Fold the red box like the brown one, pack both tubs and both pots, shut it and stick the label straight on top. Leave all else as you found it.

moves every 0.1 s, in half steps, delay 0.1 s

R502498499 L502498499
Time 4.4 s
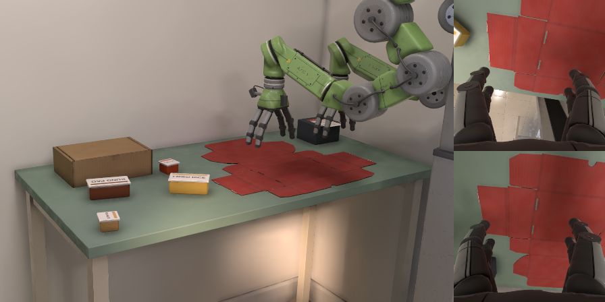C517 R592623731500600500427500431126t518426647i518574647m482574647r482426647e660583702 L536618683500600500573500568126t518574647i518426647m482426647r482574647e592578635

B498502499
B491508496
B482516492
B472524488
B465531485
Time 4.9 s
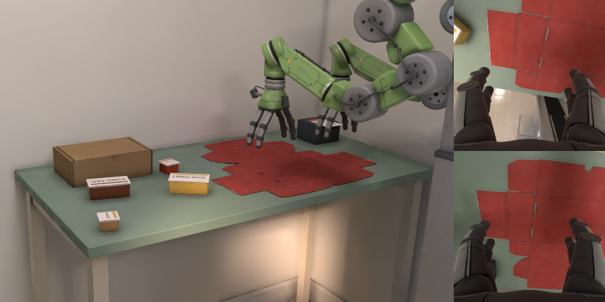C517 R593624727500600499426499433126t518426647i518574647m482574647r482426647e660583697 L537618680500600499574501567126t518574647i518426647m482426647r482574647e592578631

B458537483
B453541480
B450544478
B449546477
B449546478
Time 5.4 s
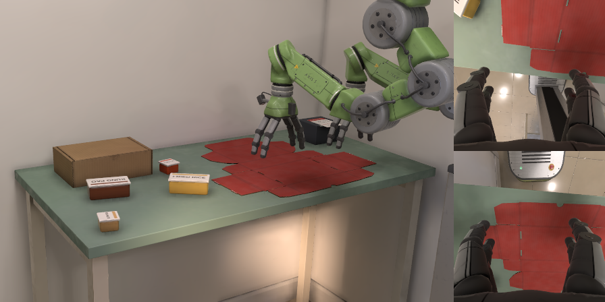C517 R599623698500600500422500438126t518426647i518574647m482574647r482426647e664583668 L539618655500600500578500562126t518574647i518426647m482426647r482574647e591578606

B450545478
B453541480
R502500499 B458537482
B465531485
B473524488
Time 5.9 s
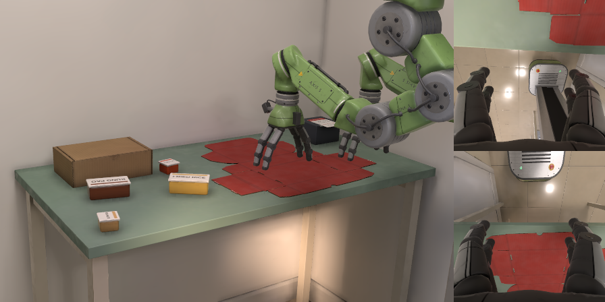C517 R603623668500600500417500444126t518426647i518574647m482574647r482426647e665583633 L540618630500600500583500556126t518574647i518426647m482426647r482574647e588578577

B481516492
B491508496
hold
hold
hold
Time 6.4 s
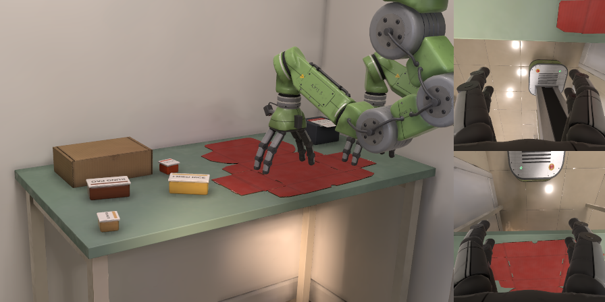C517 R604623661500600500416500445126t518426647i518574647m482574647r482426647e665583621 L540618624500600500584500555126t518574647i518426647m482426647r482574647e587578567

hold
hold
R500498513 L499500507500518500500
R497500542 L495502525500540500500
R495504577500498500500 L489506549500566500500
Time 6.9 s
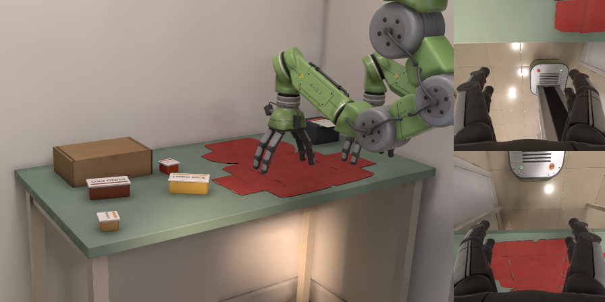C517 R603623664500600500416500445126t518426647i518574647m482574647r482426647e665583622 L540618626500600500588500548126t518574647i518426647m482426647r482574647e586578568

R494506600 L484508565500584500500
R492506610 L484510572500596500500e467500553
R492504610 L484508569502598499500e471490552
R494502609503498501500 L485508567502598499500e471488552
R495502607 L487506566502596499500
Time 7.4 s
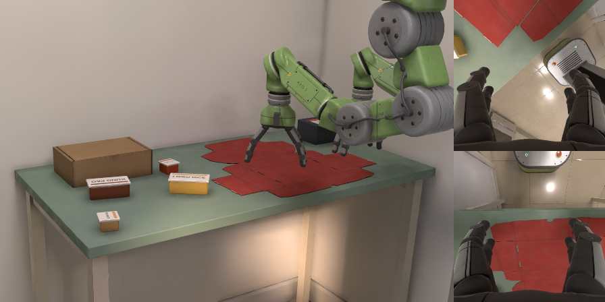C517 R601625690500600499417500444126t518426647i518574647m482574647r482426647e654581635 L536621643501600499596499472126t518574647i518426647m482426647r482574647e578579580

R495502607503498501500 L485506567503596501500
R494502609 L486506568503598501500
R492502610503498501500 L484508569502598499500
R491502608 L484508569502598499500
R492504606503498501500 L485508567503598501500
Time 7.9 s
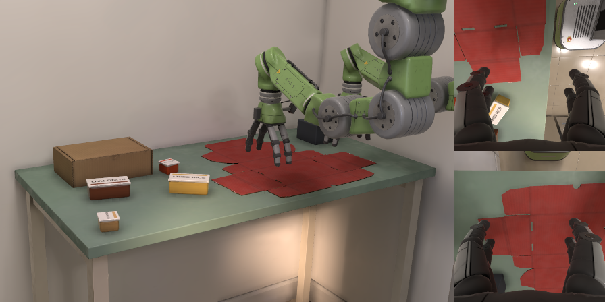C517 R599626718501600499418500443126t518426647i518574647m482574647r482426647e645577654 L531623660501600499541499409126t518574647i518426647m482426647r482574647e571579595

R495502598 L484506565503596501500
R497500572 L485506567503596501500
R498498544 L485506567503598501500
R498500517 L487506566503598501500
L486506564503594501500
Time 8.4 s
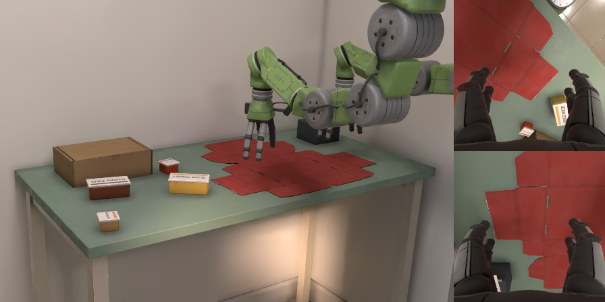C517 R598627737501600500418500442126t518426647i518574647m482574647r482426647e639568671 L527625678501600499457499410126t518574647i518426647m482426647r482574647e564578610

Re500490500 L489506551503576501500
L492504536503556501500
L495500516501530502500
L500498504
hold
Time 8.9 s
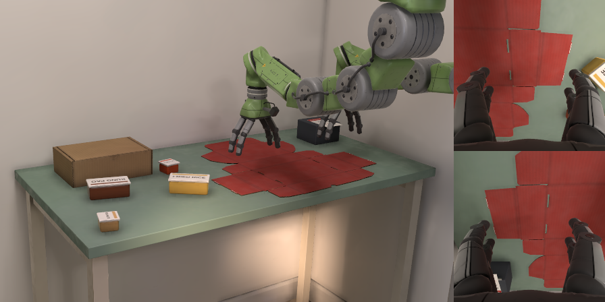C517 R598627737500600500418500442126t518426647i518574647m482574647r482426647e639567671 L525627689500600499419499442126t518574647i518426647m482426647r482574647e560573621

hold
hold
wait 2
R503496496 L502496495
Le496504505
hold
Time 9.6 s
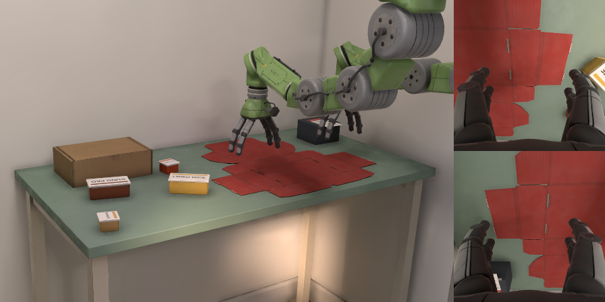C517 R598627737500600500418500442126t518426647i518574647m482574647r482426647e639567671 L525627689500600499419499442126t518574647i518426647m482426647r482574647e560573620

hold
L501500497
R502510499 L501510497
R502528499 L502528499
R502554499500498500500 L500554500
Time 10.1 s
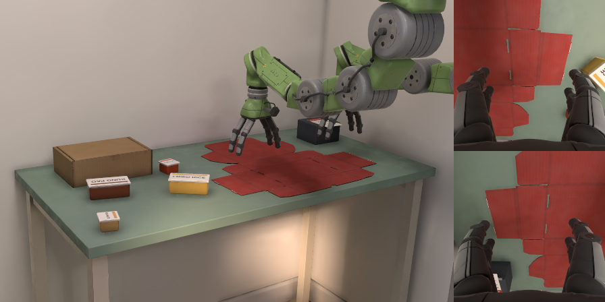C517 R598627737500600500418500442126t518426647i518574647m482574647r482426647e639567671 L525627689500600499419499442126t518574647i518426647m482426647r482574647e560574620

R501578502 L501578502502502499500
R501586502499500503500 L501586502
R501574502 L501574502
R502554499501500502500 L500552500
R503536496 L503536496
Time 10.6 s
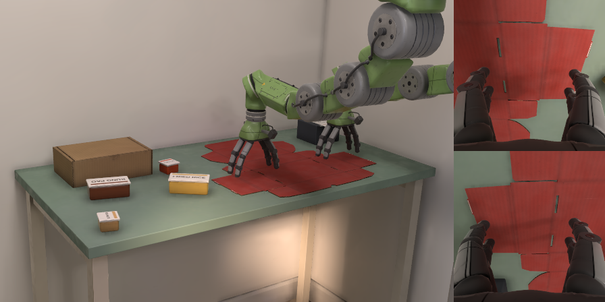C517 R598645738500600499419499442126t518426647i518574647m482574647r482426647e638572673 L525645690501600499418500442126t518574647i518426647m482426647r482574647e560577621

R503522496 L503524496
R503514496 L503516496
R501508497 L501510497
R501508497
hold
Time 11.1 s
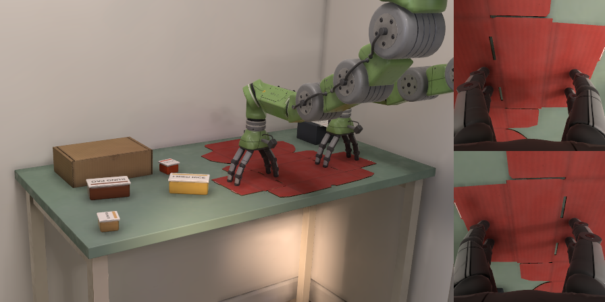C517 R598651738499600500419500442126t518426646i518574647m482574647r482426647e638573673 L525651690500600500418500442126t519574646i518426646m482426646r482574646e560576622

hold
R505508488 L505508488
R510508477 L507508478
R515508460 L513510464499502498500
R521508446497502499500 L518508452i500501501m500501501
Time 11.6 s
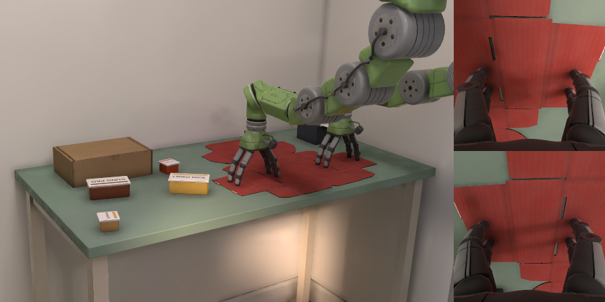C517 R598651736499600501419500442126t518425646i518574646m482574647r482426646e639575672 L525651688500600501418500443126t518574646i518425646m482425646r482574646e561578620

R525508440497504499500 L520508444499502498500r500499501
R525506440t500501501 L519508445499502498500t500499501i500502501
R521506441 L518508448499502498500m500502500
R520508444499502498500t501502501r500501501 L517510450499502498500r500499500
R520508444497504499500 L517510450499502498500m500502500
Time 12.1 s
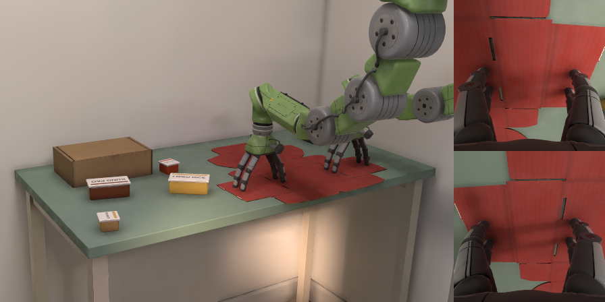C517 R603651723499600501418500443126t518425647i518574646m482574646r482425646e645584659 L529651677500600501417500444126t518574647i518426647m482426647r482574647e565588609

R522506443497504499500t501502500 L519510450t501499500
R522506443r500502500e514512475 L519510447499502498500i500502500e517532459
R522508443498502501500e526516455 L518508448499504498500e518528461
R522508443498504501500e528518454 L518508448e518524461
R523506440i500498501r500502501e528520454 L519508450498502496500m500501501r500498501e516520462
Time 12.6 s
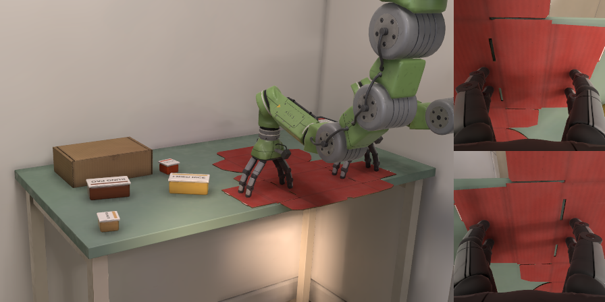C517 R608651710499600501416500445126t519426646i518575646m482575646r482426646e652589648 L533651665499600501416500446126t518574647i518426646m482426646r482574646e570596598

R522506443497502499500 L519508450498502496500t501498500i500502501
R521506446497502499500 L518508452499502498500
R517506455m500499501 L515508460
R514506466497502499500r500502501 L511508469
R508506480t500502501 L506508481
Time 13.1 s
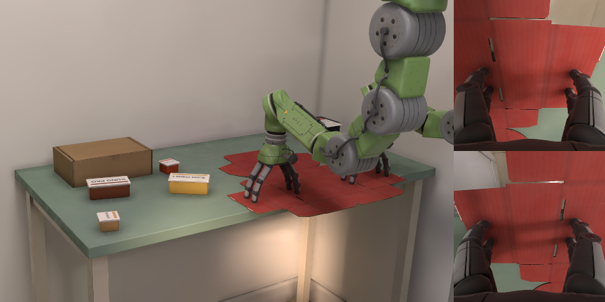C517 R613651698499600501415500447126t519426646i518574647m482575647r482426646e658593637 L537651655499600501415500448126t519574646i518426646m482426647r482574647e575600589

Rm500498500 Lt501499501
hold
hold
R500490491500498500500t500506500i500494500m500494500r500507500 L502496499499500498500t500499501i500503502
R496472484501490502500t500512500i500488500m500489500r500512500 L501486506
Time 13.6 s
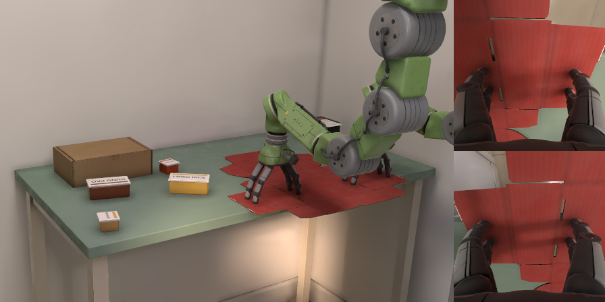C517 R614651697500600500415500447126t519426647i518574647m482574646r482426647e659593635 L537651654499600501415500448126t519574647i518426646m482426647r482574647e576600588

R486462465504470503500t500511500i500489500m500488500r500511500 L499490512
R476462442509450504500t500509500i500489500m500488500r500510500 L498502513t499500500i500499500m500499500r500500499
R472472425511436503500t500506500i500489500m500488500r500511500 L499516507i500498499
R469480419513428502500t500505500i500490500m500495500r500510500 L501520502t500501500r500501500
R465486417514426501500t500505500i500496500m500495500r500504500 L501518497t500501499i500499499r500501500
